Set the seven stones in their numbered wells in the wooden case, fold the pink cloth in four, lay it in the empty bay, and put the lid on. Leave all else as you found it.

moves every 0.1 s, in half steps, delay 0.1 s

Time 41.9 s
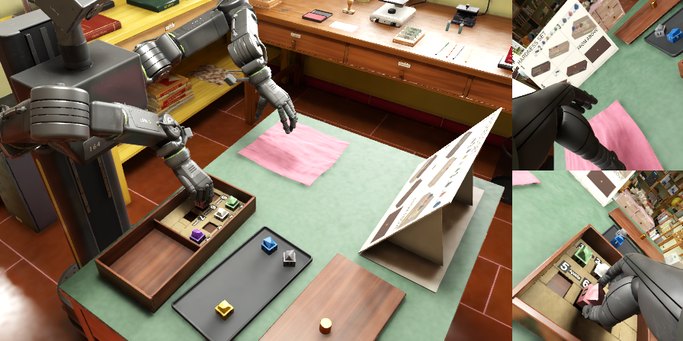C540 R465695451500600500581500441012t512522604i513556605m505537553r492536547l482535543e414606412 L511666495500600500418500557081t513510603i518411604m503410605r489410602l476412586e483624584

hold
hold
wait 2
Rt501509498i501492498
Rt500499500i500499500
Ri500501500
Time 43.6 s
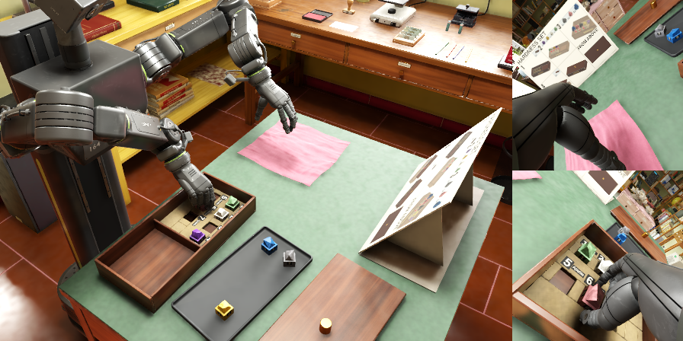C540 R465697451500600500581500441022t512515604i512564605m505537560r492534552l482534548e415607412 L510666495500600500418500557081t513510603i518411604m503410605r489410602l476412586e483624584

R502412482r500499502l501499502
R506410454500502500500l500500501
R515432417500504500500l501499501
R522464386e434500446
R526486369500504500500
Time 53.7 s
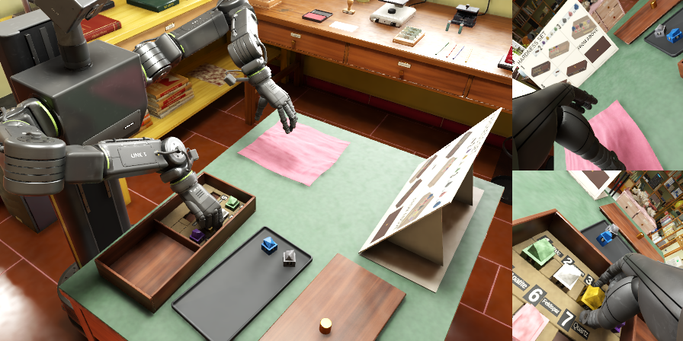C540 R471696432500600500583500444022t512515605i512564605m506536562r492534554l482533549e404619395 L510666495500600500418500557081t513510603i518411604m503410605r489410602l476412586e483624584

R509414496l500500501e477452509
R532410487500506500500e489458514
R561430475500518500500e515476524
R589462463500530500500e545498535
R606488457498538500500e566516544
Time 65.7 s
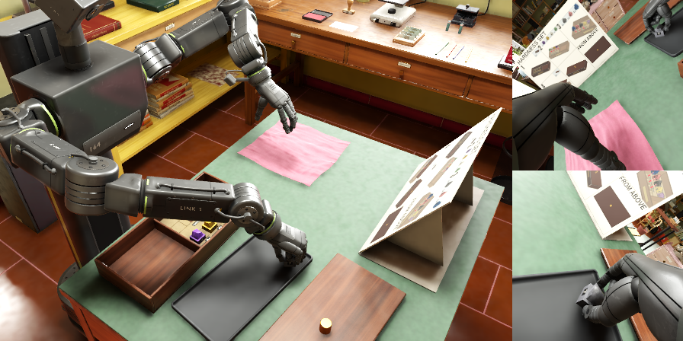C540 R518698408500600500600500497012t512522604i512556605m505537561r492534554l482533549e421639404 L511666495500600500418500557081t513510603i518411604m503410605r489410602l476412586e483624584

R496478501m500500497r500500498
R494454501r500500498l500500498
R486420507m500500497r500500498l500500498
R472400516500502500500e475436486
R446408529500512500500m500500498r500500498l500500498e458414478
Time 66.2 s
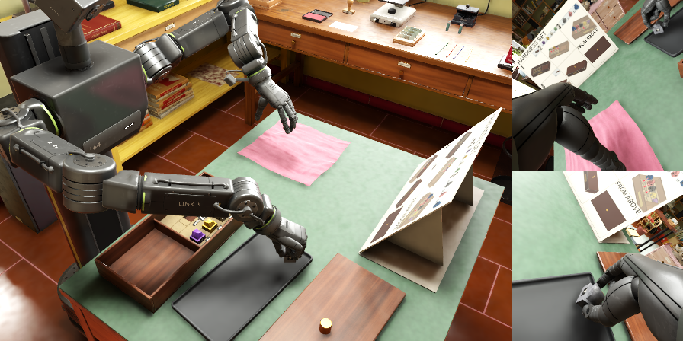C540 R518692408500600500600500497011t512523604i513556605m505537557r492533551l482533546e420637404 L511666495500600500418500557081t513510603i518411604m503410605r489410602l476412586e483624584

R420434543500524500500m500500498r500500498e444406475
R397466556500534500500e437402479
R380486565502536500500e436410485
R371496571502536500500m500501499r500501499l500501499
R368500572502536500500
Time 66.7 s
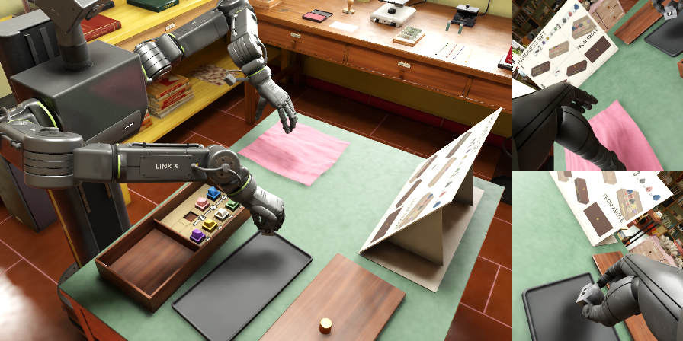C540 R501680418501600499598499480011t512523604i513556605m505537554r492533549l482533544e407615399 L510666495500600500418500557081t513510603i518411604m503410605r489410602l476412586e483624584

R368500572502538502500
R368500572502538502500e463448508
R368500572502538502500m500500499r500501499l500501499e472450514
R370502573500536502500e481454518
R380510567500534500500e493464521
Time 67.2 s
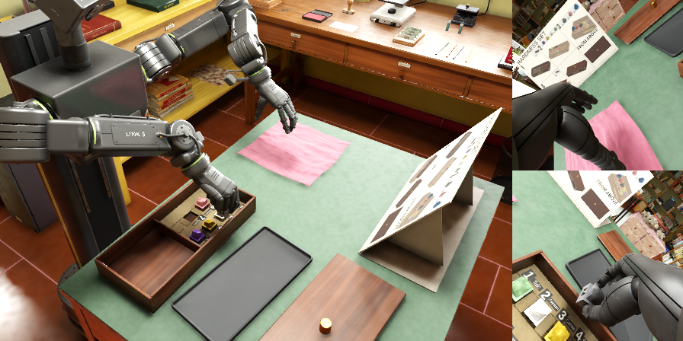C540 R478680431501600500591499458012t512523604i513556605m505538553r492534548l482534543e400606399 L510666495500600500418500557081t513510603i518411604m503410605r489410602l476412586e483624584

R392520559500532502500e507476524
R423536542r499501499e520496519
R451546526e528510513
R475540513
R488524506502502500500
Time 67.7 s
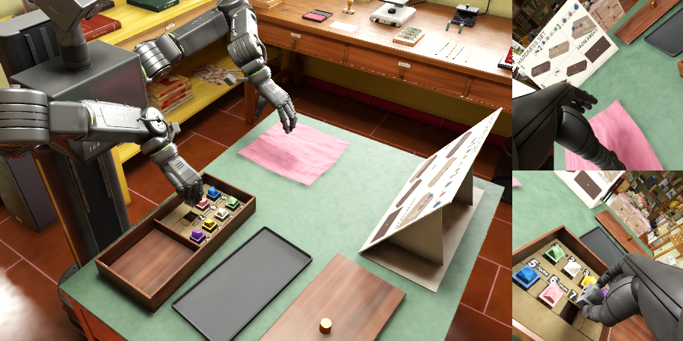C540 R460684441501600499582499442012t512523604i513556605m505538552r491536547l482535543e401602403 L510666495500600500418500557081t513510603i518411604m503410605r489410602l476412586e483624584

hold
hold
R498500500500500500500
R498500500
R496508499500502500500
R497522497500504500500
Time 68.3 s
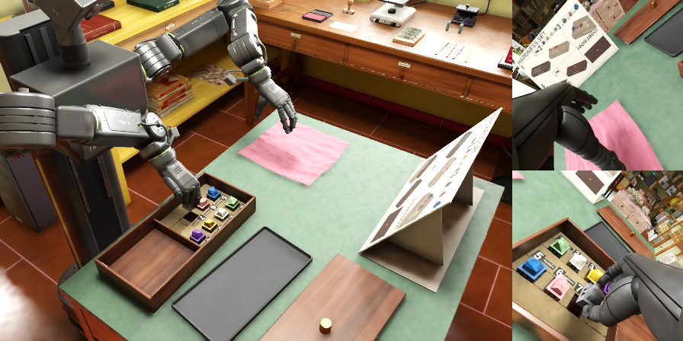C540 R459688442500600500581500442012t512523604i513556605m505538552r491536547l481535542e402603403 L510666495500600500418500557081t513510603i518411604m503410605r489410602l476412586e483624584

R495534497500506500500
R497538497
R497536497
R498534500
R496526499
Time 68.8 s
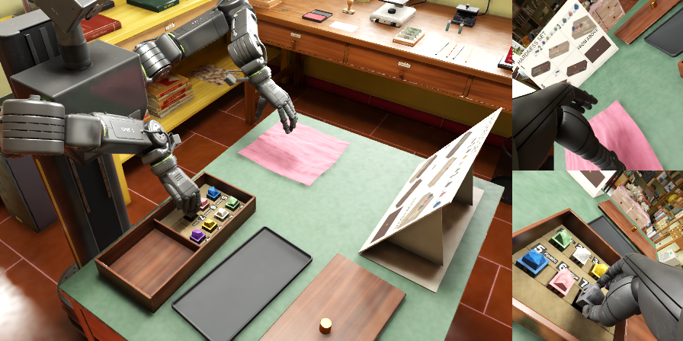C540 R458693442500600500580500439012t512523604i513556605m505538552r491536547l481535542e406607403 L511666495500600500418500557081t513510603i518411604m503410605r489410602l476412586e483624584

hold
hold
R498502500
hold
hold
Rt502513496i501487496
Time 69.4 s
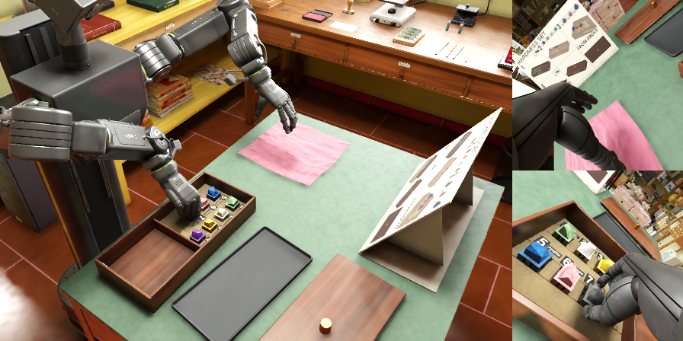C540 R458697442500600500579500439012t512523604i513556605m505538552r491536547l481535542e408609403 L510666495500600500418500557081t513510603i518411604m503410605r489410602l476412586e483624584

Rt501505499i501495499
Rt500499500i500501500
Rt500499500
Rt500498500i500502500
Rt500498500i500502500
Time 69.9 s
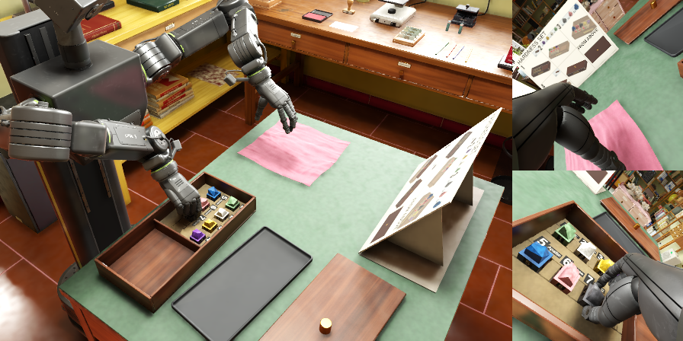C540 R458697442500600500579500439014t512521604i513558605m505538552r491536547l481535542e408609403 L510666495500600500418500557081t513510603i518411604m503410605r489410602l476412586e483624584

Rt500494500i500506500m500500502r500499501l500500501
Ri500507500m500499505r501498503
Ri499507500m500499507r500499505l501498504
Ri499505500m500499506r500499504l501497504
R498496500m500500505l501498505
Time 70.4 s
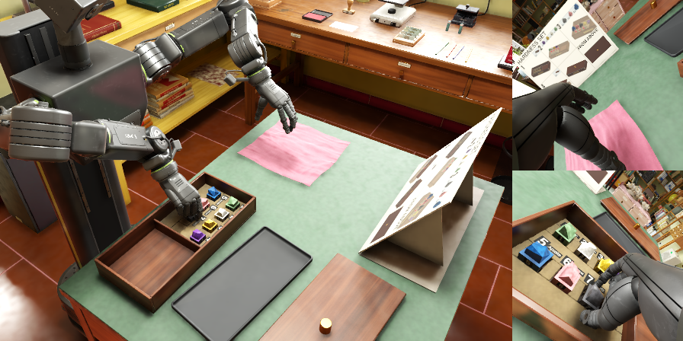C540 R458697442500600500579500439023t512515604i513565605m505536558r492534550l482534545e408609403 L510666495500600500418500557081t513510603i518411604m503410605r489410602l476412586e483624584

R498482500r500501503l500500503
R498462500i500499500m500500502r500501503l500500502e482472506
R498432502i500498500l500500502
R498408502i500497500
R501390506r500499501
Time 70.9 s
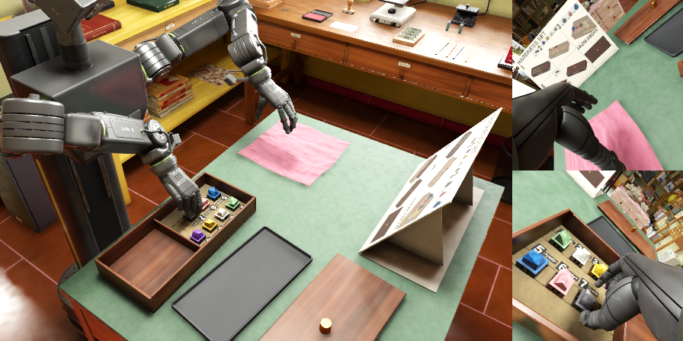C540 R458691442500600500579500439024t512514604i512566605m505536562r491535554l482533549e405606403 L511666495500600500418500557081t513510603i518411604m503410605r489410602l476412586e483624584

R504386509
R506402512e459452517
R504424511e468456523
R503452507e481468522
hold
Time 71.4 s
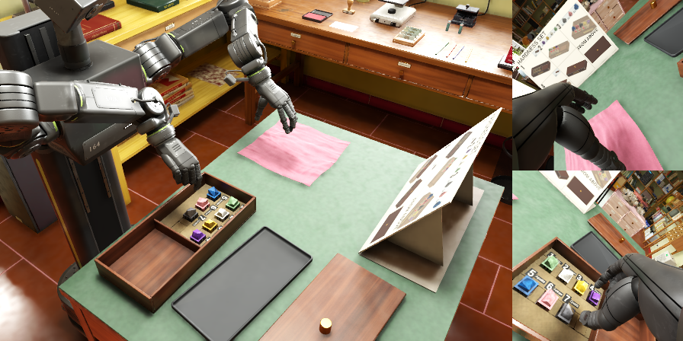C540 R460671444500600500579500439023t512514604i512564605m505536562r492534555l482533550e396596405 L510666495500600500418500557081t513510603i518411604m503410605r489410602l476412586e483624584

hold
hold
hold
hold
B500505500
B499514500
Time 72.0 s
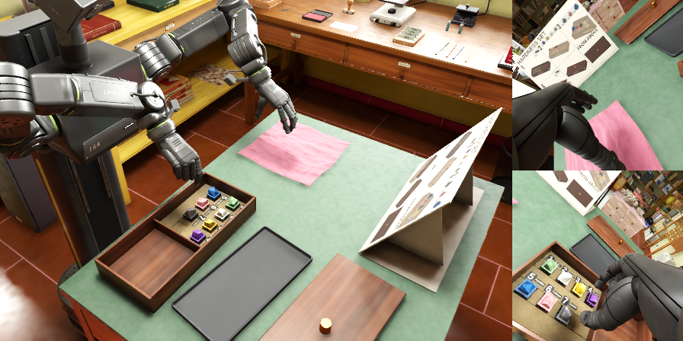C540 R460669444500600500579500439023t512514604i512564605m505536562r492534555l482533550e394593407 L510666495500600500418500557081t513510603i518411604m503410605r489410602l476412586e483624584

B498524500
B498534500
B497543500
B497551500
B496557500
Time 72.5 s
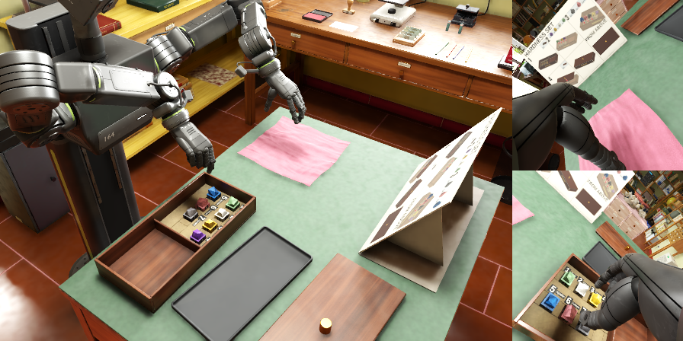C540 R468670457500600500579500439023t512514604i512564605m505536562r492534555l482533550e401593418 L518666508500600500418500557081t513510603i518411604m503410605r489410602l476412586e490624595

B496562500
B496565500
B496567500
B496568500
B495568500
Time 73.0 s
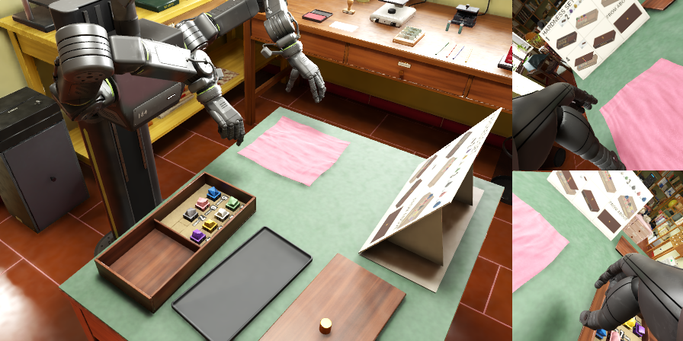C540 R485669485500600500579500439023t512514604i512564605m505536562r492534555l482533550e418593445 L536666536500600500418500557081t513510603i518411604m503410605r489410602l476412586e507624622

B496565500
B496561500
B496555500
B497548500
B498540500
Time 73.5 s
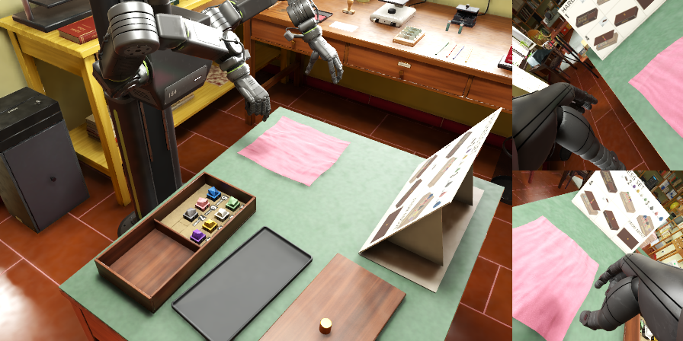C540 R502670513500600500579500439023t512514604i512564605m505536562r492534555l482533550e434593473 L552666564500600500418500557081t513510603i518411604m503410605r489410602l476412586e524624650

B498531500
B498522500
B499511500
hold
hold
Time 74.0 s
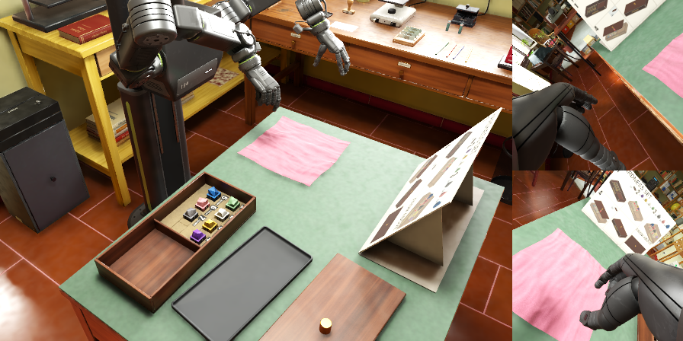C540 R508669523500600500579500439023t512514604i512564605m505536562r492534555l482533550e442593486 L558666574500600500418500557081t513510603i518411604m503410605r489410602l476412586e531624662

hold
hold
hold
hold
hold
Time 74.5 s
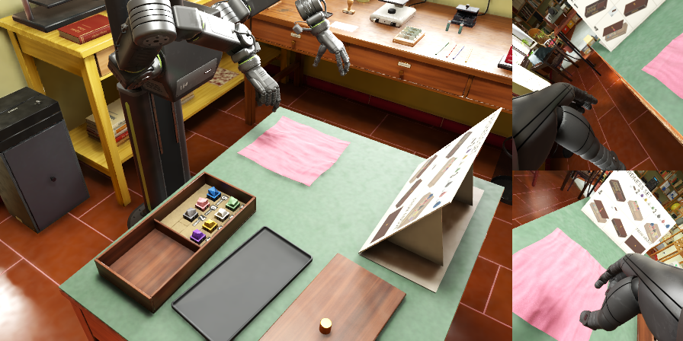C540 R508669523500600500579500439023t512514604i512564605m505536562r492534555l482533550e442593486 L558666574500600500418500557081t513510603i518411604m503410605r489410602l476412586e531624663

hold
Lm500501500
Li498500500m500516499r500509501l500502501
Li497500500m500537488r500536496l502520506
Li496500500m501548468r502554473l505545497
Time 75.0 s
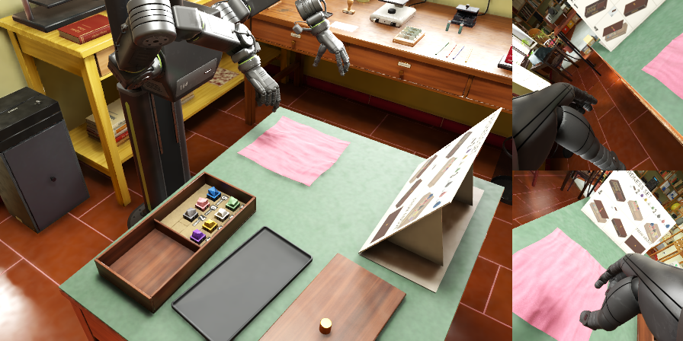C540 R508669523500600500579500439023t512514604i512564605m505536562r492534555l482533550e442593486 L558666574500600500418500557079t513510603i516411604m503427604r489422603l477417588e531624663

Li497500500m502537463r502546457l506552474
Li498500500m502517472r502522461l504535460
Lr501504479
Lm500502494l500501486
Ri500501500 Li500501500m500500496r500499496l500499495
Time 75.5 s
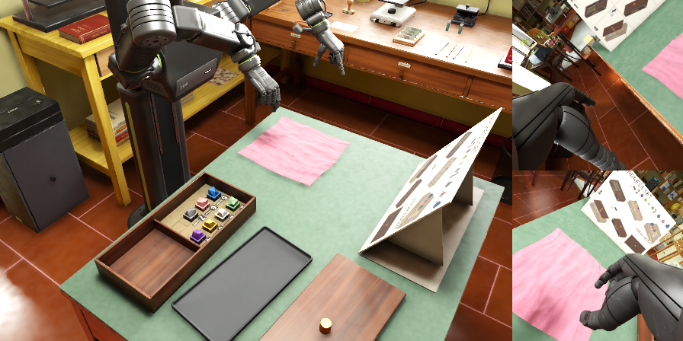C540 R508669522500600500579500439023t512514604i512564605m505536562r492534555l482533550e442593486 L558666574500600500418500557061t513511603i513411604m505463566r492467559l482468552e531624663

R498506491t500495500i500505500 L494506488t500494501i500506501
R501514480 L488518473t500489501i500511501
R504532458i500504500 L478536444500502500500t500488501i500514501r500500499
R507548436 L468556417t500487500i500513500
R509562418 L460570396500504500500t500490500i500506500
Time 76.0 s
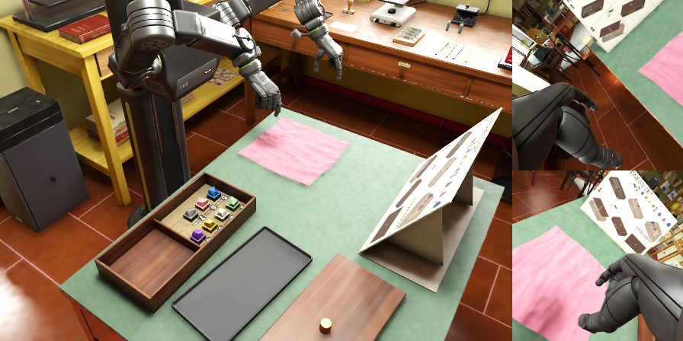C540 R508672519500600500579500439030t512510604i512569605m505536562r492534555l482533550e442595484 L557670569500600500418500558043t513500605i513424605m505463563r492466556l482467550e533622659

R509570406 L457578385t500494500i500504500e546472369
R510572404 L455580383498504500500t500496500i500504500e541480358
R509572406e483574441 L455580385498504500500t500491500i500511500m500500498r500500498l501500499
R509564418e482578443 L458572396498504500500t500498500i500503500m500500499r500500499l501500500
R507552432e483578449 L462560413t500501500i500498500
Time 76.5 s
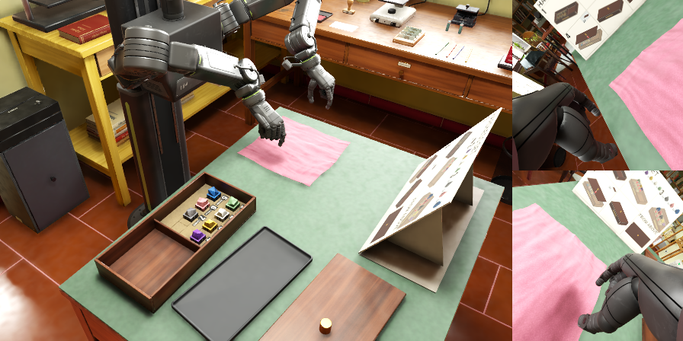C540 R511686501500600500580500439030t512510604i512569605m505536562r492534555l482533550e439605474 L549685547500600501420499559026t513488605i513435605m505463562r492466555l482467550e541617635

R504534454e486558464 L473540440m500500501r500500501
R500518475 L485522468498502500500
hold
hold
hold
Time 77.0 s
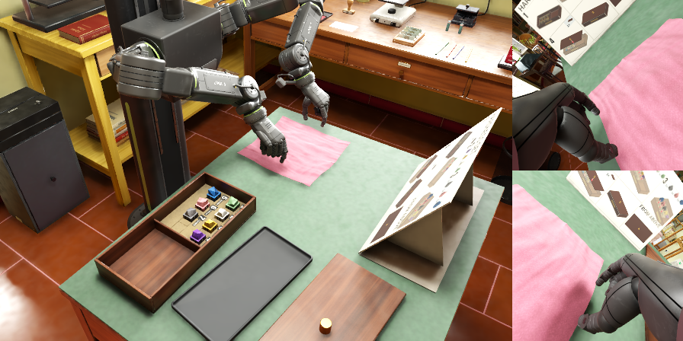C540 R511692493500600500579500439030t512510604i512569605m505536562r492534555l482533550e436616467 L545692537500600500420500561031t513491605i513431605m505463562r492466556l483467550e543619620

hold
hold
R500498502 L498498502
R501498504
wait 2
L500498502
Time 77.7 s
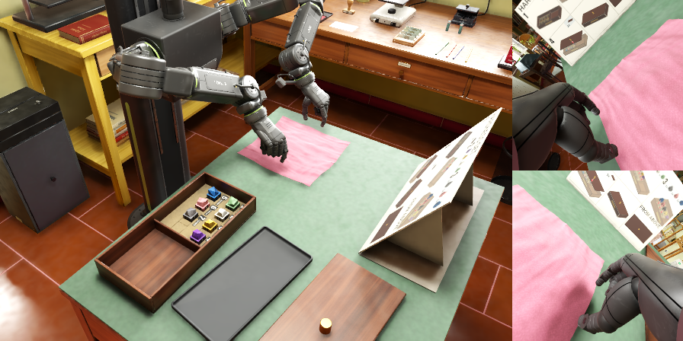C540 R512692493500600500579500439030t512510604i512569605m505536562r492534555l482533550e437616467 L545692537500600500420500561031t513491605i513431605m505463562r492466556l483467550e543619620

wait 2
R498518500500498500500 L496516501500498500500
R497536497500496500500 L494536501
R497550497e509542488 L494550501
R497552497e506550483 L496552501500498498500
R498538500e505544487 L498538502
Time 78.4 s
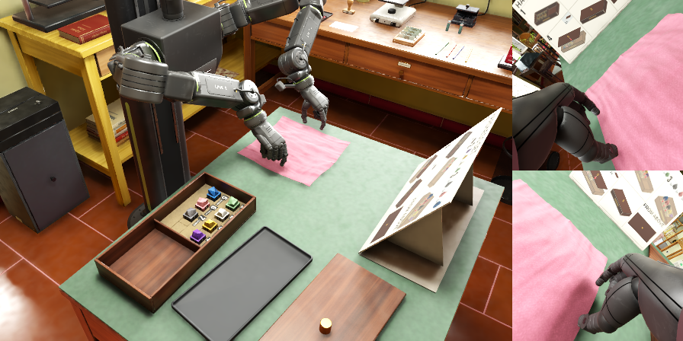C540 R512696493500600500580500440030t512510604i512569605m505536562r492534555l482533550e438619466 L544696537500600500420500560031t513491605i513431605m505463562r492466556l483467550e544621618

hold
hold
hold
Rt501499500
Ri501500500
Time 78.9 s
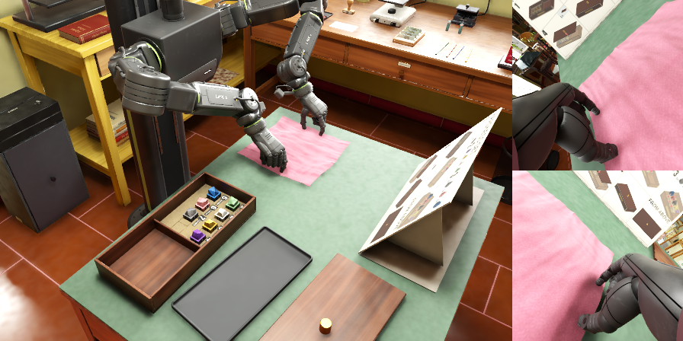C540 R511701493500600500580500441031t512510604i513569605m505536562r492534555l482533550e438624464 L544701537501600500420500559031t512491604i513431605m505463562r492466556l483467550e545624617

hold
L498502500i499500500
R500504502
Rt501498500 L498504502i499499500
Rt501505500i500495500 Lt500495500i500505500
L500504502
Lt501495500
Li501505500
Rt501505500i501495500 Li500505500
Rt501501500 Lt500499500
Li500505500
Lt500499500i500505500
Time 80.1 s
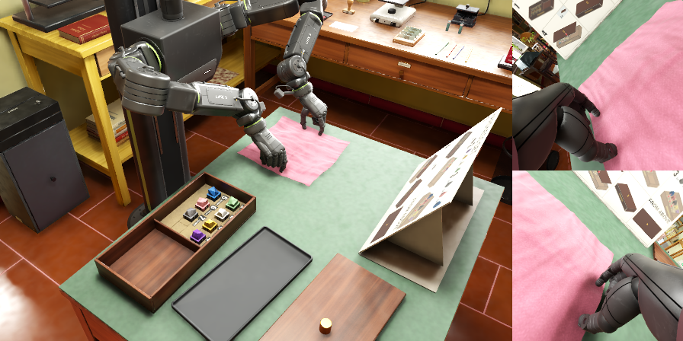C540 R512701493500600500580500441030t512509604i512568605m505536562r492534555l482533550e438624464 L544701537501600500420500560029t512491604i512434605m505463562r492466556l483467550e545624617

Rt501501500 Lt501499500i501506500
Ri501495500
hold
Ri500495500 Lt501496500i501504499
Lt501491499i501509498m500500498r500500498l500500499
Lt501486499i501513498m500500497l500500498
Lt501486499i501512498r500500497
Rt501504500i501496500 Lt501486499i501508499m500500497l501500498
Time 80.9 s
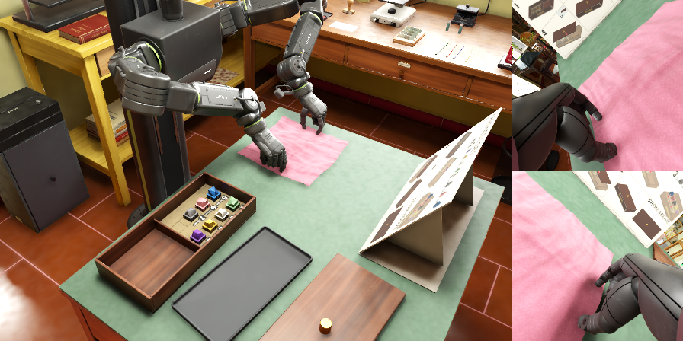C540 R512701493501600500580499441030t512509604i512567605m505536562r492534555l482533550e438624464 L544701537500600500420500559020t512488604i514446604m505463560r492466554l482467548e545624617

R498506502t501509500i501491499m500500499r500500499l500500499 Lt501486498i500506499m500500497r500500498l501500498
R500500500500500500500t502513499i502487498m500500497r500500497l501500498 L500500500500500500500t500501500i499495502m500500503r500500502l500500502
Rt502514499i502486498 Lt500503500i499498502r500500503
Rt501515498i501490498m500500497l501501498 Li499499502
Rt501513498i500493499m500500497r500500498l501500498 Li500502501
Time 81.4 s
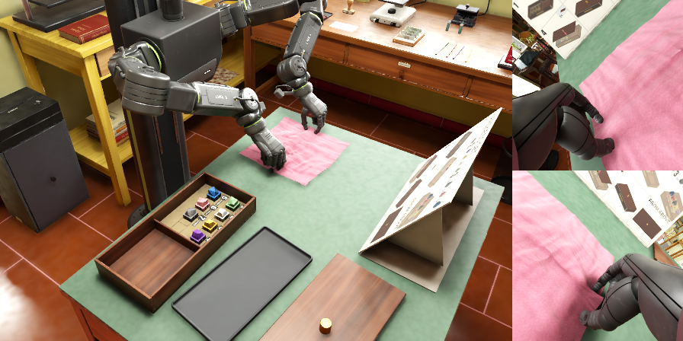C540 R512701493500600500581500441014t513518604i514554604m505536559r492534553l482533548e438624464 L544701537500600501420500560017t512485604i513448605m505463562r492466555l482467550e545624617

Rt501510498i500494499r500500498 Li500503500
Rt501507499i501495499m500500497r500500498l500500498 Li500505500
Rt500505499i500495499r500500498l500500498
Rt500504500i500496500m500500497r500500498 Li501506500
Rt499493503i498509503m500501500r500500499 Li501507499
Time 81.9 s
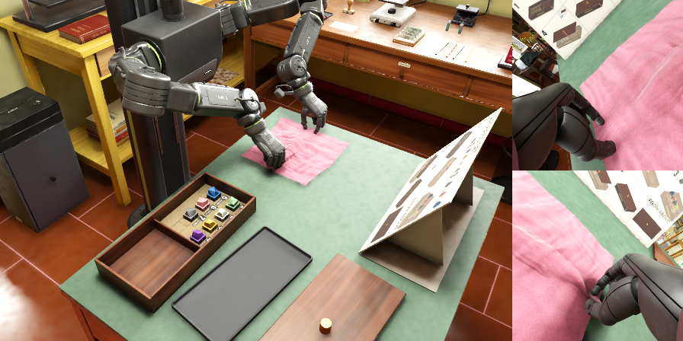C540 R512701493500600500580500441000t514530602i514548602m505536555r492534550l482533545e438624464 L544700537500600500420500560017t512486604i513450606m505463562r492466556l482467550e545624617

Rt499497503i499504503m500500508r500500506l500500505 Li501508499
R498502502t499499502i499501502 Li501509498
R498504502t499503501 L498504502i501508498
R498506502t500505500i501495500 L498504502t501497500i501504499
Rt500506500i501493500 Lt501492500i501506498r500500499
